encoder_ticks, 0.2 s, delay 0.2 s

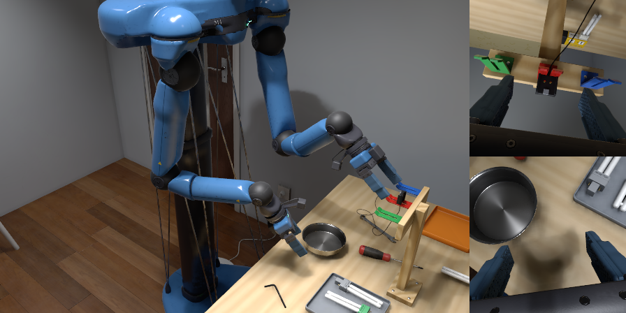R joints -18 -19 115 12 -64 155, 406 -63 96, 45 35 -82, 65 -76 3, 94. L joints -26 18 113 -19 -84 19, 620 36 340, 77 0 -64, 0 100 0, 85. Torso joints 751. Base. Camera 879 -978 972, -55 68 -49, 78 62 -1
1841,1835,3361,2190,1316,3812,94,1754,2251,3339,1827,1087,2267,85,751,0,0,2048

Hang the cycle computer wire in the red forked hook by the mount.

1841,1836,3361,2190,1316,3812,94,1711,2223,3475,1796,975,2257,85,751,0,0,2048
